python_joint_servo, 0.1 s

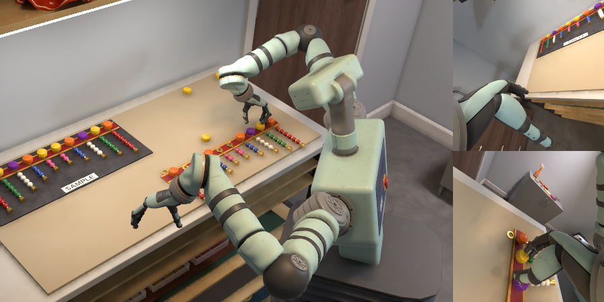R joints 126 81 -109 116 -109 136 -29, 401 -307 55, -1 0 -100, -86 -51 0, 38, tips 13 14 105, 18 64 105, 3 65 105. L joints 137 111 -95 123 115 -98 87, 476 373 181, 0 0 -100, -96 -29 0, 81, tips 13 10 103, 18 -89 104, 3 -90 105. Torso joints 132. Base. Camera 112 1371 1227, 17 -77 -61, -96 -28 9
right.servo_j([2.198, 1.411, -1.895, 2.021, -1.905, 2.377, -0.500])
right.gripper.move(0.038)
right.move_thumb(0.013, 0.014, 0.105)
right.move_index(0.018, 0.064, 0.105)
right.move_middle(0.003, 0.065, 0.105)
left.servo_j([2.387, 1.937, -1.664, 2.148, 2.012, -1.707, 1.513])
left.gripper.move(0.081)
left.move_thumb(0.013, 0.010, 0.103)
left.move_index(0.018, -0.089, 0.104)
left.move_middle(0.003, -0.090, 0.105)
torso.move(0.132)
base.move(0.000, 0.000, 0.000)

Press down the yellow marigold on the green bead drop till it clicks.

right.servo_j([2.170, 1.406, -1.887, 2.022, -1.902, 2.349, -0.477])
right.move_index(0.018, 0.065, 0.105)
left.servo_j([2.388, 1.937, -1.663, 2.149, 2.013, -1.709, 1.514])
